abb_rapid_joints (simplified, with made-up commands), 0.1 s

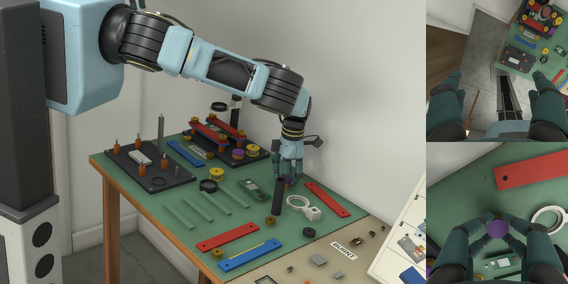R joints 60 57 -86 71 -99 64 -29, 493 -409 22, 0 0 -100, -72 -69 0, 11, tips 19 -12 130, 19 15 130, -19 14 131, -19 -13 130. L joints 128 36 -97 104 -57 97 -22, 398 106 439, 0 0 -100, 0 -100 0, 112, tips 19 66 131, 19 -66 131, -19 -66 131, -19 66 131. Torso joints 755. Base. Camera -737 -825 759, 79 42 -45, 50 -86 8
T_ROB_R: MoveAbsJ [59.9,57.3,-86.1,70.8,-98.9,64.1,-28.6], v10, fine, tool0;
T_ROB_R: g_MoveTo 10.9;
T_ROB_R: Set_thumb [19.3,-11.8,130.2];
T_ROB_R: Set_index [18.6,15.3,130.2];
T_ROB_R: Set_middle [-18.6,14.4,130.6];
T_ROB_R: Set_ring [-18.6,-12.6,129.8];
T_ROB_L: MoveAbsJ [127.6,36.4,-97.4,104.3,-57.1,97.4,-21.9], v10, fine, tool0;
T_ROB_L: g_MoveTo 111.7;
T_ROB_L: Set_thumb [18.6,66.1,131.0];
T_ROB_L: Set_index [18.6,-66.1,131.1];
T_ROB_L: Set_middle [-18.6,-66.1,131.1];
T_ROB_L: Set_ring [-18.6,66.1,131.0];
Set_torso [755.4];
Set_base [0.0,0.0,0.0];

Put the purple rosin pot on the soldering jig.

T_ROB_R: MoveAbsJ [59.9,57.3,-86.1,70.7,-98.9,64.1,-28.7], v10, fine, tool0;
T_ROB_R: g_MoveTo 0.0;
T_ROB_R: Set_thumb [18.6,-0.2,125.3];
T_ROB_R: Set_index [18.6,-1.4,123.1];
T_ROB_R: Set_middle [-18.6,-4.0,122.3];
T_ROB_R: Set_ring [-18.6,2.1,123.0];
